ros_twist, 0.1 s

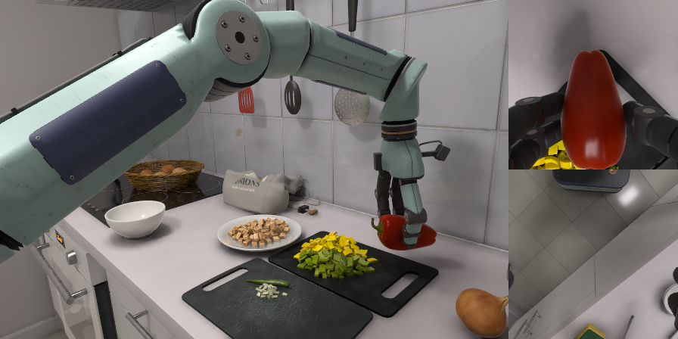R 531 34 239, 0 0 -100, 0 100 0, 152, tips 0 -92 177, 15 90 178, -15 90 178. L 599 710 92, 7 1 -100, 5 -100 -1, 52, tips 0 38 176, 15 -35 178, -15 -38 178. Camera 373 46 389, -8 97 -25, 100 6 -6

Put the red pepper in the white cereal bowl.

right_twist: {linear: {x: 0.000, y: 0.000, z: 0.000}, angular: {x: 0.00, y: 0.00, z: 0.00}}
right_gripper: {position: 0.152}
right_thumb: {thumb_x: 0.000, thumb_y: 0.000, thumb_z: 0.000}
right_index: {index_x: 0.000, index_y: 0.000, index_z: 0.000}
right_middle: {middle_x: 0.000, middle_y: 0.000, middle_z: 0.000}
left_twist: {linear: {x: -0.179, y: 0.039, z: 0.131}, angular: {x: 0.01, y: 0.00, z: 0.26}}
left_gripper: {position: 0.037}
left_thumb: {thumb_x: 0.000, thumb_y: 0.000, thumb_z: 0.000}
left_index: {index_x: 0.000, index_y: 0.000, index_z: 0.000}
left_middle: {middle_x: 0.000, middle_y: 0.000, middle_z: 0.000}
